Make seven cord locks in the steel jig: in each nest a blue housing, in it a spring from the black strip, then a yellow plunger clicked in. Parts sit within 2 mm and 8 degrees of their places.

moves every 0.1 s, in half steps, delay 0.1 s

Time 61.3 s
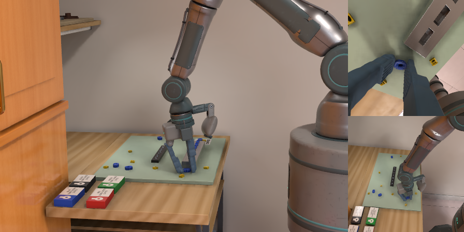C513 R507635666516599503597484518023e536486648

R494500494
hold
hold
R502500499500500500504
hold
R503498501
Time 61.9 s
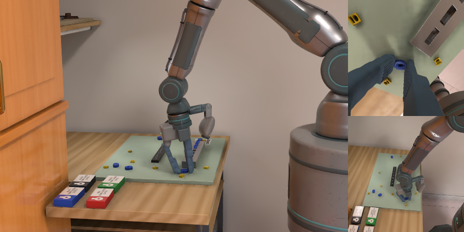C513 R506635665516599503597484518023e535487647

R504496501
R504490499
R502482499
R500478506497502499500
R499482520494502496500
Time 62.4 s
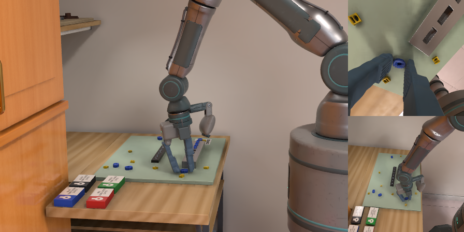C513 R506633665516599503597484518027e537485647

R498486524494500494500
hold
hold
hold
hold
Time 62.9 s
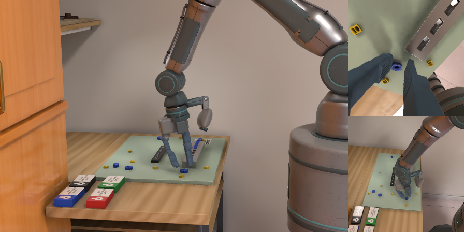C513 R505631669519598500597481518027e538485649

R500508500
R500518500
R500520500502500499500
R500512500
R502506499
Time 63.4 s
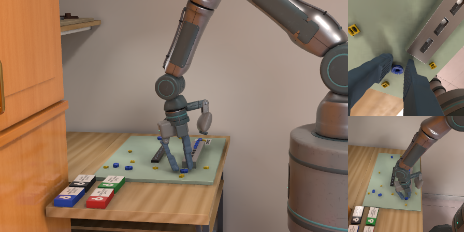C513 R505635669519598500597481518027e535488650

R502502499
hold
R504502499500500500492
R504502499
hold
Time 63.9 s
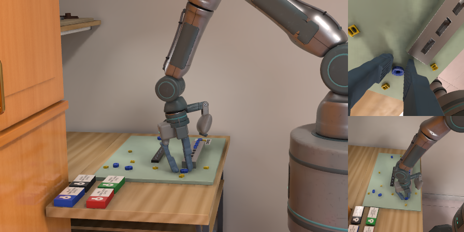C513 R505635669519598501597482518024e535488650

hold
hold
R502498499
R502492499
R502484499
R502476499
